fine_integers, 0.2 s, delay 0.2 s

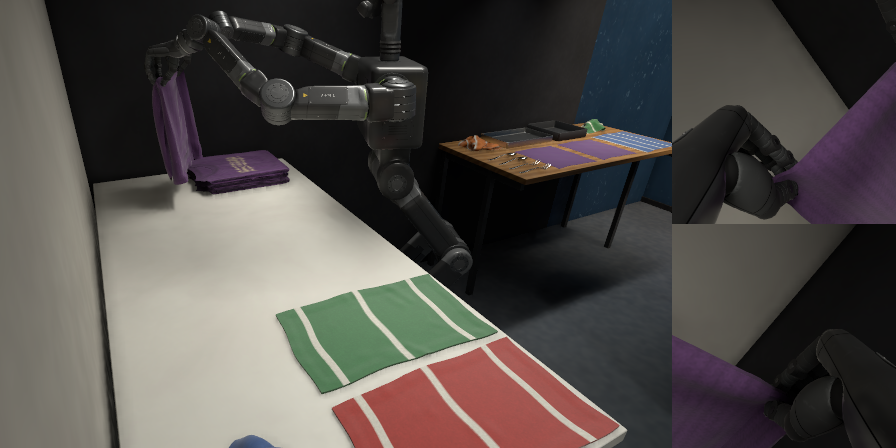R 707 -186 1219, 38 -3 -93, 92 -7 38, 2, tips 18 30 124, 22 48 125, 2 46 125, -12 47 122, -28 49 109. L 708 7 1218, 36 -11 -93, -89 26 -37, 4, tips 11 -30 124, 22 -49 125, 3 -50 127, -12 -48 122, -27 -49 110. Base. Camera 322 1452 1442, -10 -89 -45, -99 10 2
70722,-18594,121877,20800,19219,3774,201,1791,3023,12401,2173,4812,12498,242,4638,12545,-1226,4706,12186,-2806,4856,10935,70848,664,121808,-17260,23043,-4470,445,1059,-2970,12374,2152,-4864,12514,338,-4966,12692,-1220,-4794,12216,-2713,-4892,10956,0,0,0

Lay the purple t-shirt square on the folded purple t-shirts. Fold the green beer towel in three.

73922,-21261,121927,19319,20284,4583,0,1915,6553,10806,1802,2814,11518,547,3712,12018,-1232,4735,12200,-2806,4856,10935,71035,-2198,121900,-18386,21336,-4790,0,1976,-6560,10816,1823,-2807,11493,512,-3713,11995,-1205,-4718,12182,-2713,-4892,10956,1,-4,0
